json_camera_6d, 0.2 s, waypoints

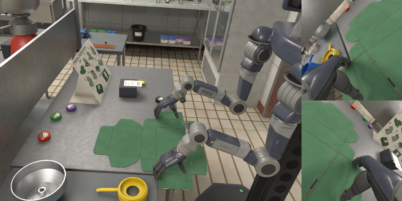R 91 90 1416, 6 83 55, -99 1 10, 96, tips 15 -12 123, 21 105 124, 4 106 126, -13 107 122, -28 104 102. L 82 304 1072, 7 87 50, 100 -7 -1, 96, tips 15 12 123, 22 -105 124, 4 -105 125, -13 -107 122, -28 -104 102. Base. Camera 840, 6 -85 -53
{"right": {"position": [0.091, 0.090, 1.416], "rotation": [-0.079, 0.556, -0.828, -0.995, 0.008, 0.100], "gripper": 0.096, "thumb": [0.015, -0.012, 0.123], "index": [0.021, 0.105, 0.124], "middle": [0.004, 0.106, 0.126], "ring": [-0.013, 0.107, 0.122], "little": [-0.028, 0.104, 0.102]}, "left": {"position": [0.082, 0.304, 1.072], "rotation": [-0.028, -0.496, 0.868, 0.997, -0.072, -0.009], "gripper": 0.096, "thumb": [0.015, 0.012, 0.123], "index": [0.022, -0.105, 0.124], "middle": [0.004, -0.105, 0.125], "ring": [-0.013, -0.107, 0.122], "little": [-0.028, -0.104, 0.102]}, "base": [0.000, 0.000, 0.000]}

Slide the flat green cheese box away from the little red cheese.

{"right": {"position": [0.095, 0.093, 1.416], "rotation": [-0.076, 0.554, -0.829, -0.994, 0.020, 0.105], "gripper": 0.096, "thumb": [0.015, -0.010, 0.124], "index": [0.021, 0.100, 0.125], "middle": [0.004, 0.102, 0.126], "ring": [-0.013, 0.105, 0.122], "little": [-0.028, 0.103, 0.103]}, "left": {"position": [0.087, 0.307, 1.071], "rotation": [-0.029, -0.494, 0.869, 0.996, -0.084, -0.015], "gripper": 0.096, "thumb": [0.015, 0.012, 0.123], "index": [0.021, -0.105, 0.124], "middle": [0.004, -0.104, 0.125], "ring": [-0.013, -0.107, 0.122], "little": [-0.028, -0.104, 0.102]}, "base": [0.000, 0.001, 0.000]}
